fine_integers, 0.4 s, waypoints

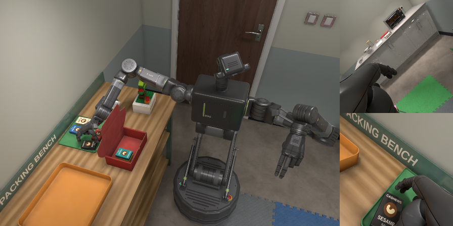R 349 -718 54, 20 6 -98, 27 -96 0, 92, tips 15 -7 124, 24 100 125, 6 101 125, -10 40 66, -22 39 60. L 444 282 418, 21 -1 -98, -97 15 -21, 96, tips 15 12 123, 24 -106 124, 6 -106 125, -10 -40 66, -21 -39 60. Base. Camera 1175 45 1311, -68 -21 -70, -32 95 2
34912,-71818,5396,-30653,-4211,-3220,9227,1482,-693,12417,2373,10002,12534,646,10066,12511,-978,4029,6625,-2156,3877,5955,44403,28176,41783,-19386,22606,-2239,9600,1517,1226,12301,2400,-10552,12429,596,-10623,12529,-993,-3995,6603,-2117,-3913,5994,0,0,0

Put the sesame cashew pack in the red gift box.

34897,-72104,5495,-30665,-4207,-3198,9189,1466,-683,12419,2367,9989,12536,642,10083,12511,-984,3981,6589,-2136,3875,5955,44419,28189,41782,-19399,22612,-2255,9600,1516,1206,12307,2405,-10554,12428,600,-10624,12529,-997,-3979,6573,-2090,-3922,5988,-8,-21,-3
